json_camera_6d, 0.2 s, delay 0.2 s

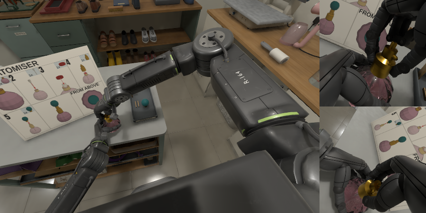R -225 49 555, 2 58 82, -99 -8 8, 22, tips 10 22 104, 21 55 106, 6 57 105, -8 34 53, -18 33 48. L -224 71 600, 44 -36 82, 86 41 -29, 66, tips 13 2 104, 18 -74 105, 4 -79 105, -10 -78 102, -23 -74 92. Base. Camera 568, 0 -57 -82
{"right": {"position": [-0.225, 0.049, 0.555], "rotation": [-0.108, 0.813, -0.572, -0.994, -0.076, 0.080], "gripper": 0.022, "thumb": [0.010, 0.022, 0.104], "index": [0.021, 0.055, 0.106], "middle": [0.006, 0.057, 0.105], "ring": [-0.008, 0.034, 0.053], "little": [-0.018, 0.033, 0.048]}, "left": {"position": [-0.224, 0.071, 0.600], "rotation": [0.238, -0.838, -0.491, 0.863, 0.414, -0.289], "gripper": 0.066, "thumb": [0.013, 0.002, 0.104], "index": [0.018, -0.074, 0.105], "middle": [0.004, -0.079, 0.105], "ring": [-0.010, -0.078, 0.102], "little": [-0.023, -0.074, 0.092]}, "base": [0.000, 0.000, 0.000]}

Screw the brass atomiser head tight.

{"right": {"position": [-0.226, 0.046, 0.554], "rotation": [-0.828, 0.460, -0.321, -0.561, -0.678, 0.475], "gripper": 0.007, "thumb": [0.016, 0.045, 0.096], "index": [0.018, 0.040, 0.101], "middle": [0.004, 0.045, 0.101], "ring": [-0.008, 0.034, 0.051], "little": [-0.018, 0.033, 0.045]}, "left": {"position": [-0.226, 0.070, 0.601], "rotation": [0.109, -0.881, -0.461, 0.972, 0.191, -0.134], "gripper": 0.051, "thumb": [0.011, -0.023, 0.103], "index": [0.017, -0.063, 0.105], "middle": [0.003, -0.072, 0.105], "ring": [-0.010, -0.073, 0.103], "little": [-0.023, -0.073, 0.092]}, "base": [0.000, 0.000, 0.000]}
